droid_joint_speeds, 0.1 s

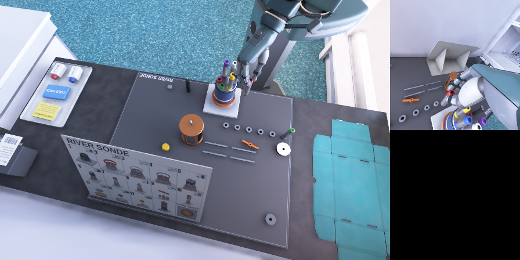R joints 58 2 132 7 26, 331 -375 272, 28 6 -96, 20 -98 0, 9, tips 15 33 124, 25 57 126, 6 58 125. Torso joints 612. Base. Camera 621 -610 732, -35 7 -93, 25 97 -2

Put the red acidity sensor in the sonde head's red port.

[0.25, -0.30, -0.22, 0.55, -0.01, 1.00, 0.000, 0.000, 0.000, 0.000, 0.000, 0.000, 0.000, 0.000, 0.000, 0.000, 0.000, 0.000, 0.00]
